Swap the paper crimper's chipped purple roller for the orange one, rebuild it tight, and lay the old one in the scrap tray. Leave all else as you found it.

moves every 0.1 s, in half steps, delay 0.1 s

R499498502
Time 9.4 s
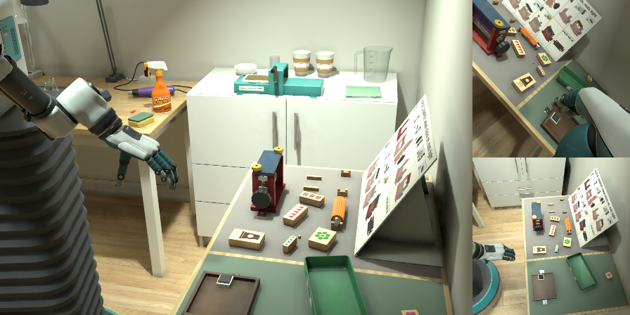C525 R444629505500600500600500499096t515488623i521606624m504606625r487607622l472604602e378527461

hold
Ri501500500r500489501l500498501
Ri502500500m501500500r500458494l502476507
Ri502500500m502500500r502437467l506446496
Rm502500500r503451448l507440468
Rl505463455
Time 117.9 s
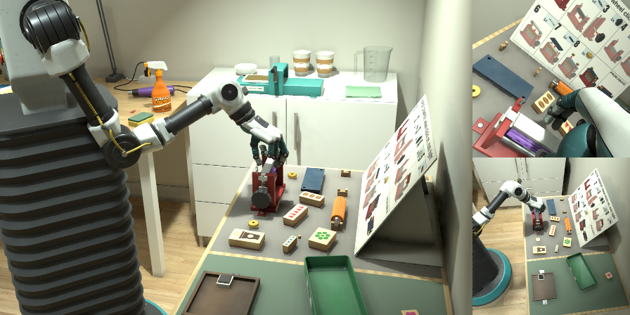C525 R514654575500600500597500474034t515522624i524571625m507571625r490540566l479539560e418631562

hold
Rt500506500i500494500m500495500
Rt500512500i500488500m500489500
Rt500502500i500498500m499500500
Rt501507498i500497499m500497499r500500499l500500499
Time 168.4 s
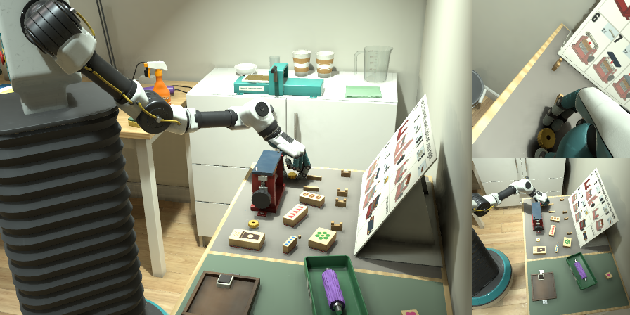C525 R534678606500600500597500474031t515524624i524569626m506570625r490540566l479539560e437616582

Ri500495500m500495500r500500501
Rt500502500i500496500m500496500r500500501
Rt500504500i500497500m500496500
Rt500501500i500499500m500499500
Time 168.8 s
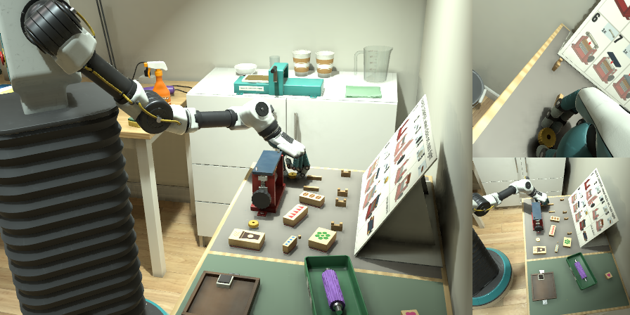C525 R534678606500600500597500474022t515528624i524564626m506565625r490540566l479539560e437616582

Rt500508498i499495499m500496499r500500498l500500499
Rt501516495i499492497m500493497r500500497l500500497
Rt502520493i498489496m500491496r500500497
Rr500500497l501500497
Rt502520494i498489497m500490496r500500497
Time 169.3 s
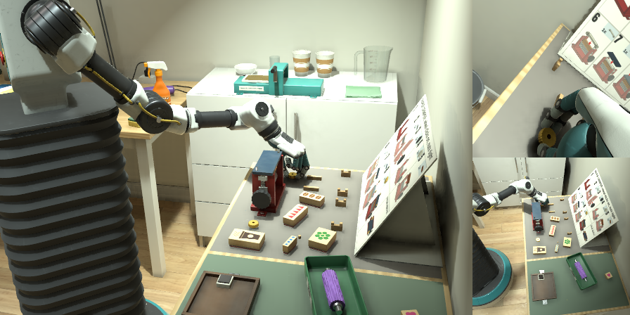C525 R534678606500600500597500474019t515530624i524563625m506564625r490540563l479539557e437616582

Rr500500497l501500498
Rr500500497l500500498
hold
R498488499m499490496r500501497l500500498
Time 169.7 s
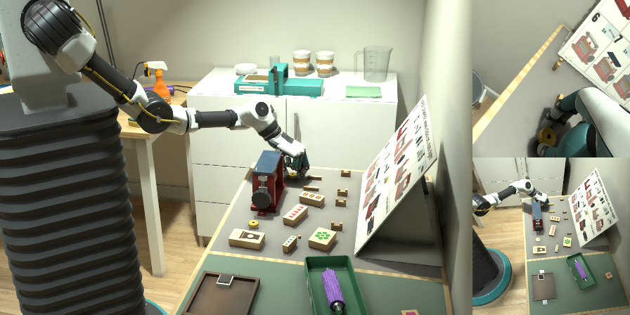C525 R534678606500600500597500474019t515530624i524563625m507564625r490540560l479539555e437616582

R498474499
R497458501500494500500
R496442502500480500500r499501499l500501499
R497430501500470500500
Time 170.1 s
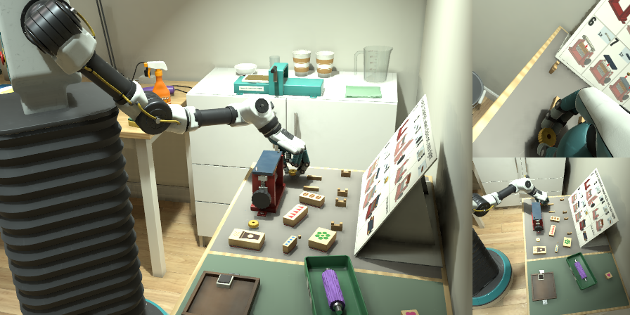C525 R534674606500600500597500475018t515530624i524563626m506564625r490541557l479539553e436616582

R498420499500464500500
R497420501500460500500r500501499l500501499
R499418502500460500500
R497420501500460500500
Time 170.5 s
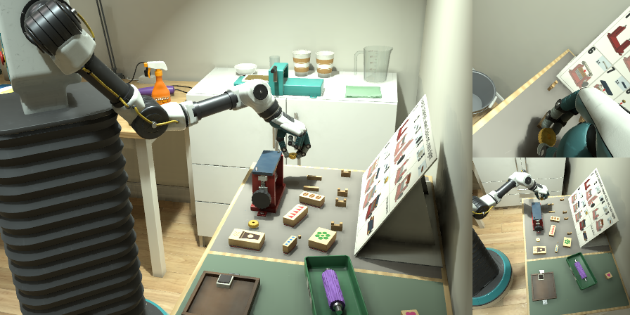C525 R534659606500600500600500499018t515530624i524563626m506564625r490542557l478541552e434618580

R496422495500460500500
R489434487500460500500
R484446477500462500500
R473464463499462502500
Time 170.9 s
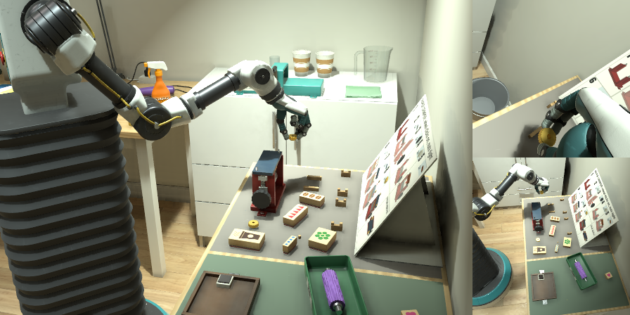C525 R534645605501600500596499527018t515530624i524563626m506564625r490542556l478541551e437618576

R465476452500460500500
R460488445500460500500
R460498442500462500500
R466512450499464502500
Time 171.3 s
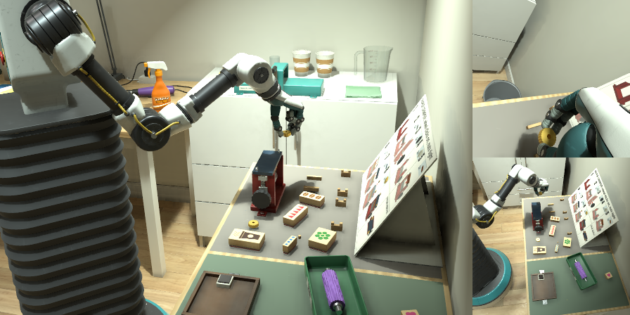C525 R527640596501600500585499552018t515530624i524563626m506564625r490542556l478541551e437622564

R477528468501466503500
R487528486501462503500
R495514497500452500500
R497502501500432500500
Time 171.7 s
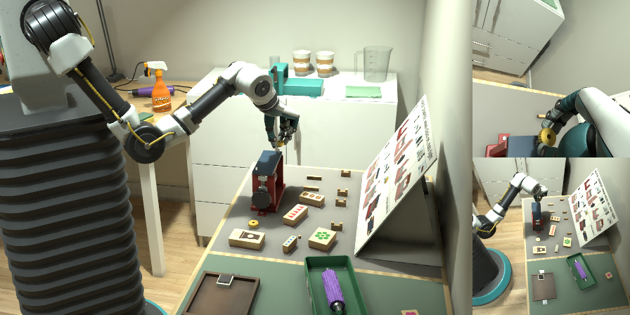C525 R523644588500600500569500573018t515530624i524563626m506564625r490542556l478541551e436624551

R500498500500408500500
R501496498502394501500
R500494500502388501500
R497494501502396501500
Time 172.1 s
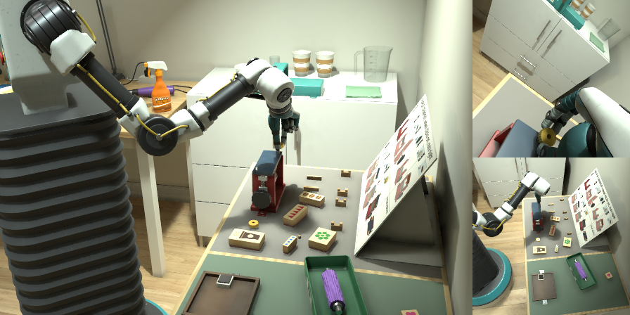C525 R523645588500600500516500599018t515530624i524563626m506564625r490542556l478541551e447616547

R496494502500414500500
R495494501500444500500
R495494501500472500500
hold
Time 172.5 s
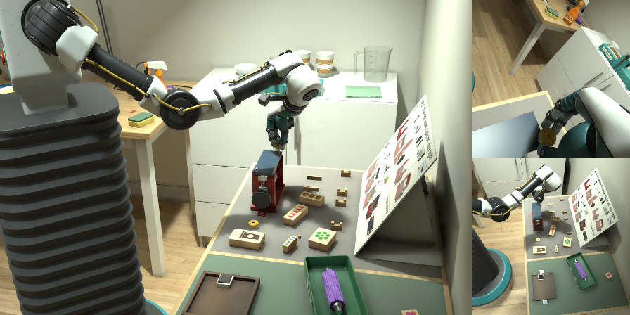C525 R523645589500600501457499590018t515530624i524563626m506564625r490542556l478541551e459604556

R497496501
hold
hold
R497502501
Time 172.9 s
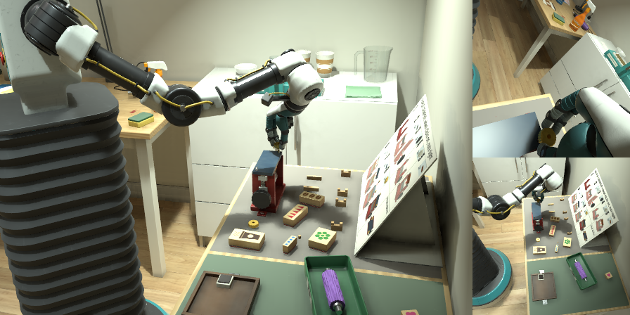C525 R523645588500600500454499589018t515530624i524563626m506564625r490542556l478541551e460603557

R497506501
R497510501
R497510501
R496510500
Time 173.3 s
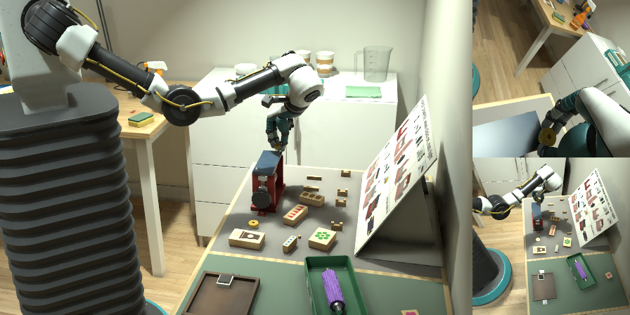C525 R523646588500600501454499589018t515530624i524563626m506564625r490542556l478541551e460603557

hold
hold
R497496498
R497486498
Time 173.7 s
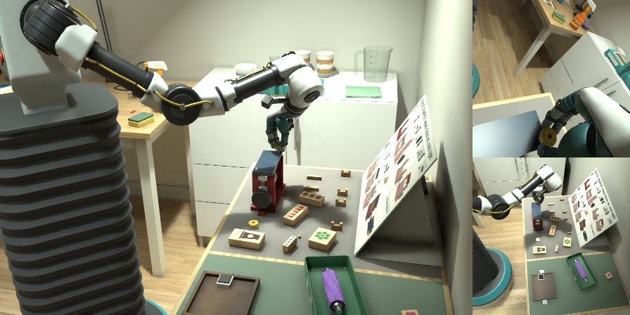C525 R523647589500600501454499589018t515530624i523563625m506564625r490542556l478541551e460602557

R496486500
hold
hold
R497494501
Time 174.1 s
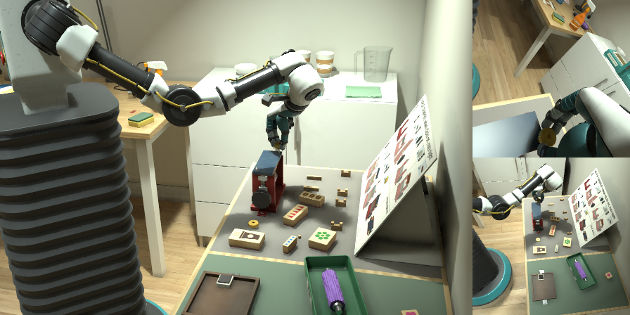C525 R523645588500600500454500589018t515530624i523563625m506564625r490542556l478541551e460603557

hold
R497498501
R497504501
R497508501
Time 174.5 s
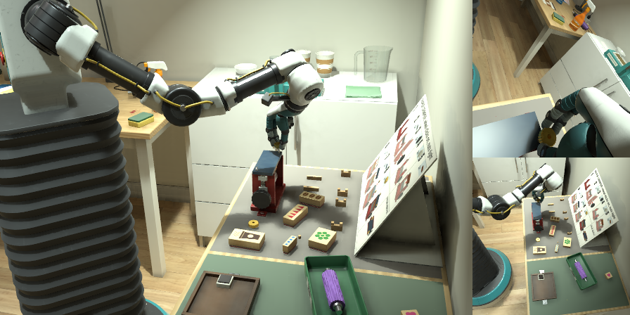C525 R523645588500600500454499589018t515530624i523563625m506564625r490542556l478541551e460603557

R497510501
R496508502
hold
hold
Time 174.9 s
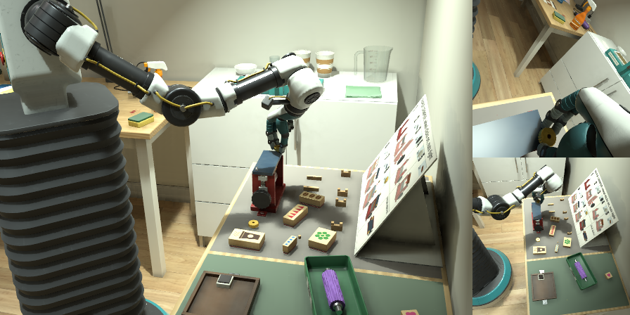C525 R523648588499600500454499589018t516530624i524563626m506563625r490542556l478541551e459603557

R499498502500540500500
R499498502498580499500
R496498500499606497500t500520493i498488496m500492497r500501500l500501500
R497498501501616498500
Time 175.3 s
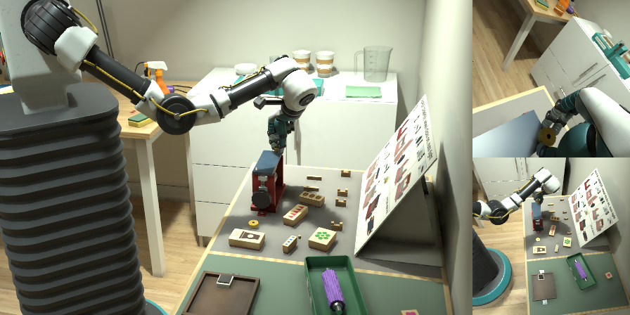C525 R523648588500600500478500598018t516530624i524563626m506563625r490542556l478541551e454609552

R497498501501620498500
R499498502500620500500
R499498502500616500500
R500498500501614498500
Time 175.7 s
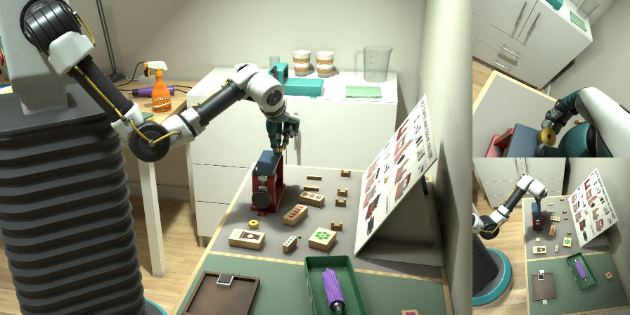C525 R522648588500600500556500583018t515530624i524562625m506563625r490543556l478542551e438623549

R500498500499614497500
R498498499498616499500
R498498499497614501500
R498498499497616501500
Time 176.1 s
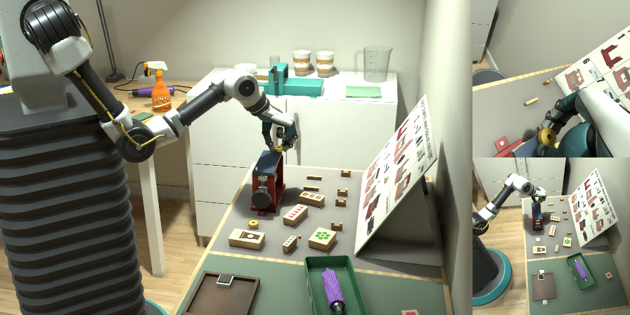C525 R522648589500600501599500517018t515530624i524562625m506563625r490543556l478542551e427627564

R498498499497616501500
R498496499497620501500
R498496499498620499500
R498498499498620499500
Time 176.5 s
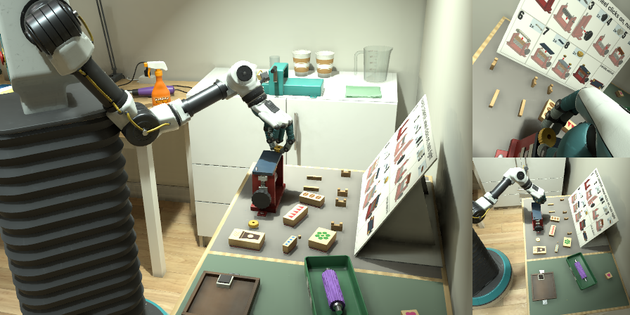C525 R523648589499600501580501440018t515530624i524562625m506563625r490543556l478542551e429621579

R498496499498612499500
R497496498500602500500
R497492498500568500500
R496490500500530500500
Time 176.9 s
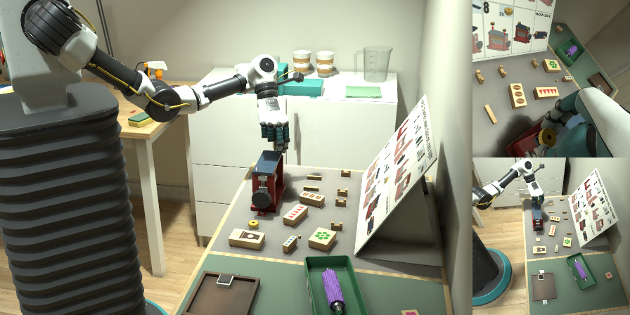C525 R523648589500600500513500401018t514530624i524562625m506563625r490543556l478542551e444607586

R496488500
Rt503521493m500492497
R496490500502500501500
hold
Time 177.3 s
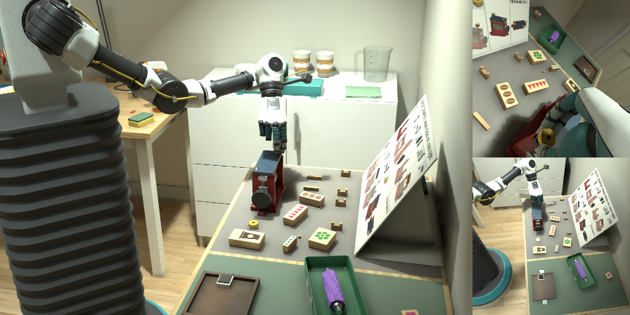C525 R523648588500600499499499400018t515529624i524562625m506563625r490543556l478542551e447604587

hold
R497492501501484498500t501513496i499493498m500496498
R497494501501462498500t500502500i500499500m500499500
R499496502501430498500t500498500i500502500m500502500
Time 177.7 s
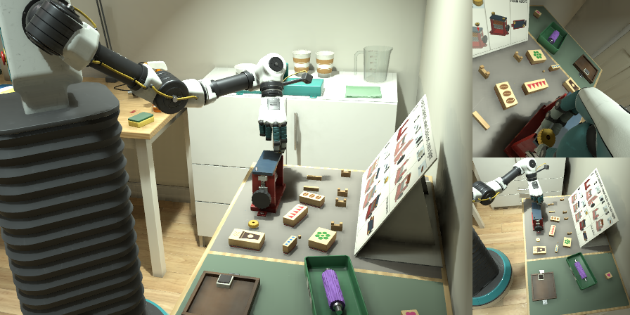C525 R523648588499600499502499400019t516529624i524562625m506563625r490543556l478542551e446605587

R499496502500404500500t499497500i500504500m500504500
R499496502500388500500t499495500i500507500m500506500r500499501l500499501
R497498501500382500500t499495500m500505500r500498504l500500503
R497498501501380498500t500498500l500499504
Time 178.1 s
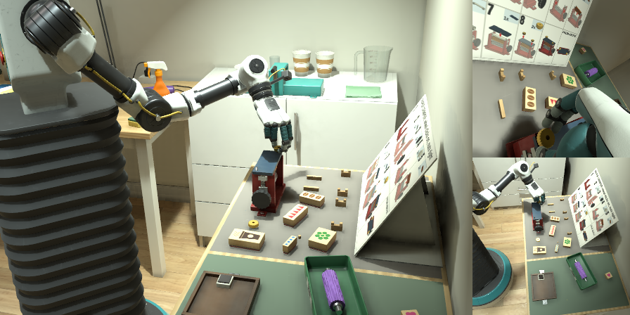C525 R523647589499600500558500419027t515525625i524567626m506567625r490543556l478542551e434617583

R497498501501382498500r500499507l501498506
R497498501501380498500t500501500l501498504
R497498501501380498500r500500504l500500502
R499496502501384498500r500500502l500500501
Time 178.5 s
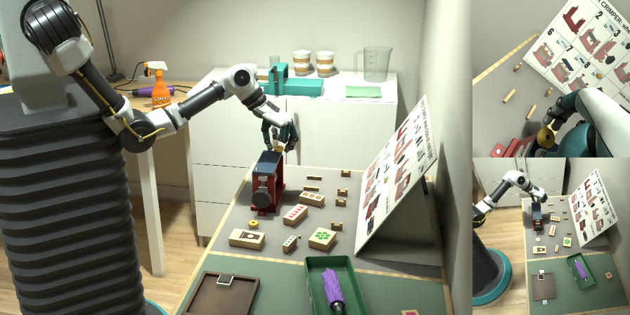C525 R523647588500600499599500489032t515523625i524570626m506570625r490540564l478540558e426626571

R499496502502386501500
R498496503502384501500r500500501l501499502
R496496502502382501500l501500501
R496496502502382501500l501500501
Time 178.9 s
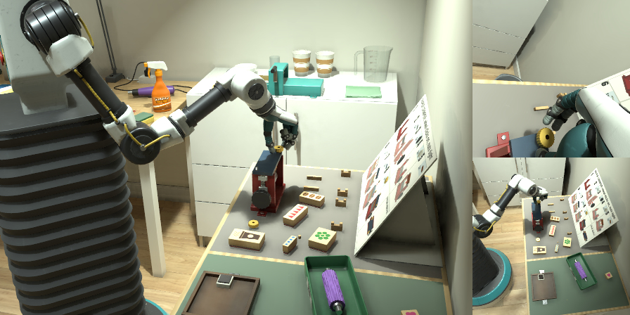C525 R523647588500600499576500564032t515523625i524570626m506570625r490540566l478539559e433625553

R497496501503380502500
R497496501502382504500
R497494501501384503500t500503500i500496500m500498500
R496492502502406501500t500506500i500494500m500495500
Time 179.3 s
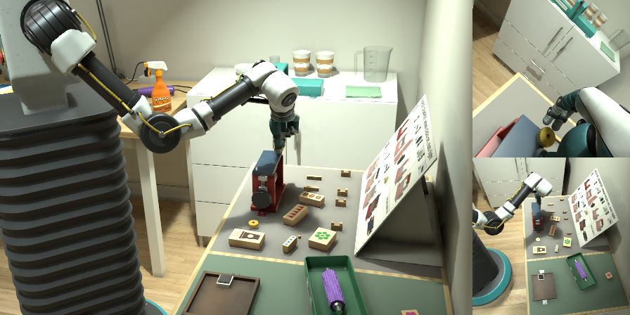C525 R523648588501600499504501600032t515523625i524570626m506570625r490540566l479539560e449615549

R496494502502436501500
R496496500502466501500t500502500m500499500
Rt500507498i499496499m500498499r500500499l500500499
R496496500500524500500t501514496i499493498m500496498r500500497l500500497
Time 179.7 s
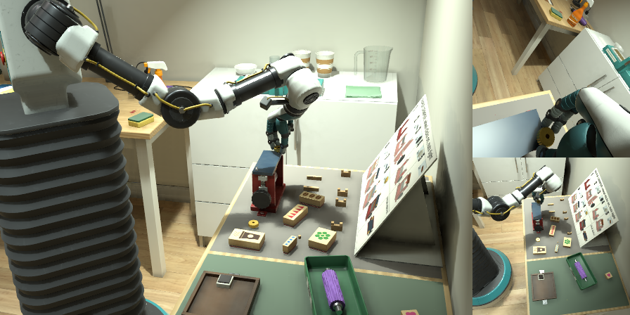C525 R523648589500600500456500590024t515527625i524565626m506566625r490540566l479539560e459603556

R497496501498564499500t501515495i499492497m500495497
R496496502498594499500t501515495i499491497m500494498r500500497l501500497
R496496502500608500500t502514496r500500497
R498494503502614501500t503518495i498490497m500493498r500500497l500500498
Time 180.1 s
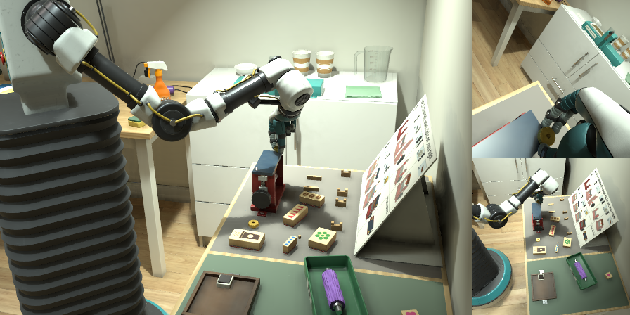C525 R523648588500600499491501600019t514530624i525564625m506564624r490540563l479540557e451612550

R498494503500618500500t504519494m500493498r500500497l500500498
R498496503501616498500t504517495r500500497l500500498
R498496503499614497500t504515496i498492498m500495499l500501498
R498494503498614499500t504511497i498494499m500497499r500501498l500501498
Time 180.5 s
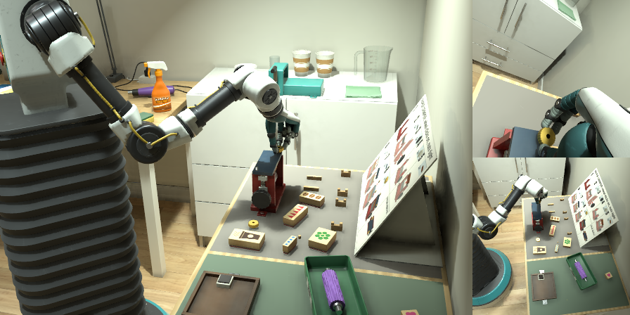C525 R523648588500600500566500575019t514530624i525563625m506564624r490540559l479540554e436624550

R498496503498614499500t503509498i498495499m500498499l500501498
R501496503498616499500t503506499i499497499m500499500l500501499
R499496502497616501500t503504499m499500500r499502500
R499496502499616502500t502504499i500498499r499501501l500500502
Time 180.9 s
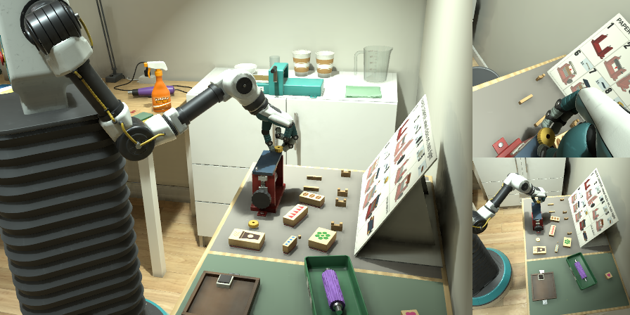C525 R523648588500600501600500504020t515529624i524563626m506564625r490541557l478541552e426627567

R499496502497618501500t502503499m500501500r500500502
R499496502497618501500t501504499m501500499r500499503l501499503
R499496502497620501500t502508498i499497499m501498499
R499496502499618502500t502513497i499495499m500496499r500501499l500500499
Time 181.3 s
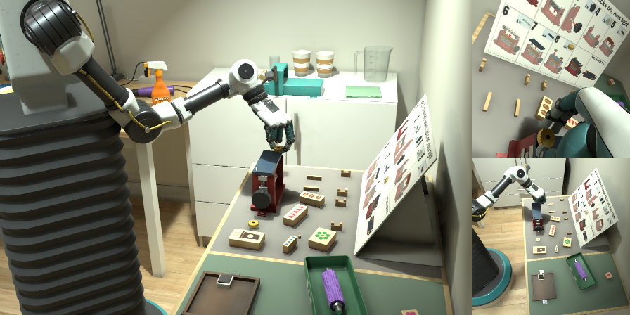C525 R523647589500600501572500430021t515528624i524563625m506565625r490541560l478541554e431620581

R497496501498610503500t503518495i498492498m500494498
R496494500498584503500m500493498r500501497l500501498
R497494498498546503500t504514496i499493498m500494498r500501497l500501498
R497494498499516502500t503511497i499494498m500495498
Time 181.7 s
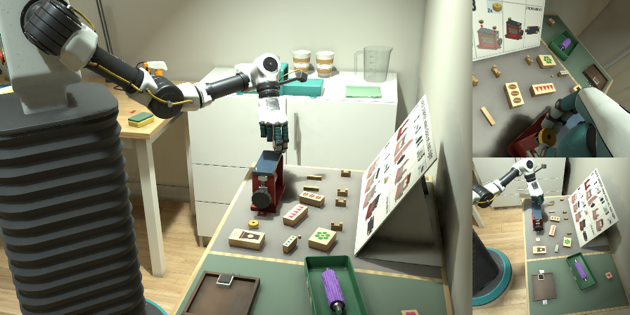C525 R523648589501600500506500400019t515530624i524563625m506565625r490542558l478541553e446606587

Rt503508498i499496499m500497499
Rt502507498i499497499m500498499
Rt502504499i500498500m500499500
Rr500499502l501499502
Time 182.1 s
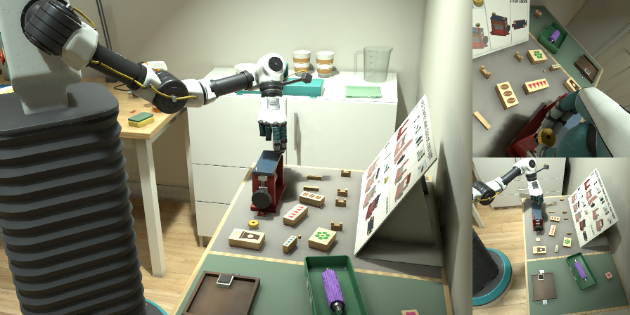C525 R523647589500600500499500400020t516529624i524563625m506565625r490543556l478542551e447604587

R497496501500494500500t501502500i500499500m500499500r500500501l500500501
R497496501500478500500t500501500i499500500m500499500r500500499l500500499
R497498501500452500500t500499500i499502500m500502500l500501499
R497498501500422500500t500497500i500504500m500504500r500500499
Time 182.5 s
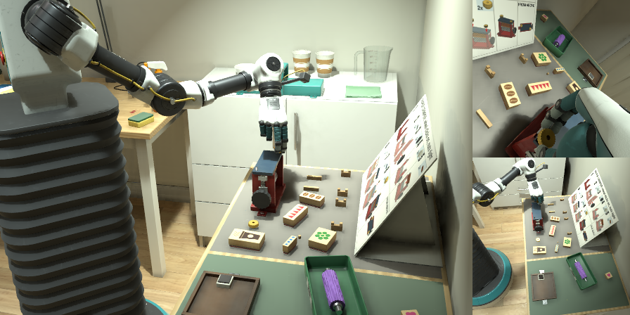C525 R523647588500600500509500400022t516528625i524564626m506565625r490543557l478541551e446605587

R496498502500398500500t500496500i500505500m500505500
R495498501500386500500m500502500
R495498501498382499500t500498500i500503500r500499502l500499501
R497498501499380497500t499499500m500501500r500499504l500498503
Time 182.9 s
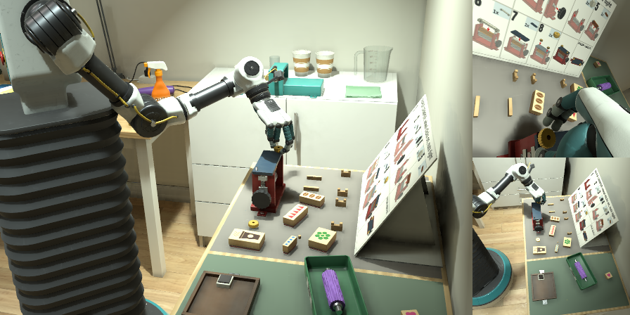C525 R523648589499600500572501430030t516524625i523569626m506569625r490543556l478542551e433618582

R497496501501380498500t499500500m500501500l501498505
R498496499500380500500r500497504l500499504
R499496502500384500500r500499505l500500503
R499498502501384498500l500500502
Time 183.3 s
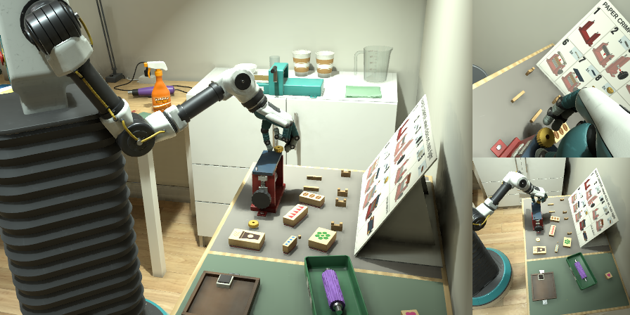C525 R523647588500600499600500507032t515523625i524570626m506570625r490540562l478540556e426626570

R496498502502384501500r500501503
R497496501502384501500l501500501
R499496502502382501500r500500501l501500501
R497498501501382503500
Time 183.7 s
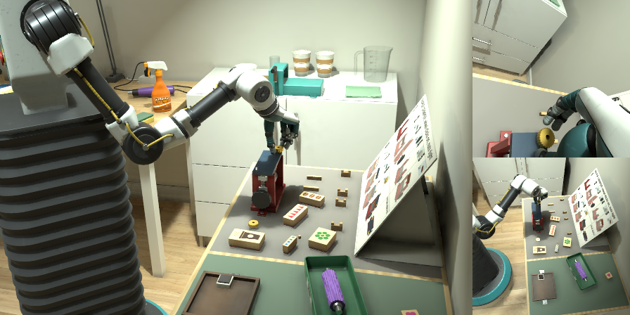C525 R523648588501600499563500577032t515524625i524570626m506570625r490540565l479540558e434625552

R497496501501382503500l500499501
R497494501502384504500
R497494501502392504500t500506500i500494500m500495500
R496492502501416503500
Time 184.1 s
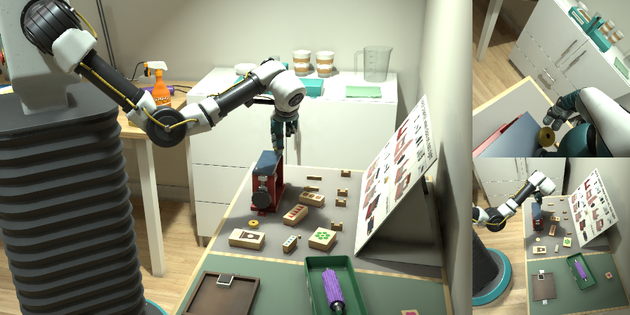C525 R523648588501600499487501599031t515524625i524570626m506570625r490540566l479539559e450613550

R496494502502448501500m500495500
R496494500500474500500t500504499i500497499m500499500
R496496500500500500500t501511497i499495498m500497499r500500498l500501498
R496496500500540500500t501513496i499493498m500497498r500500497l501500497
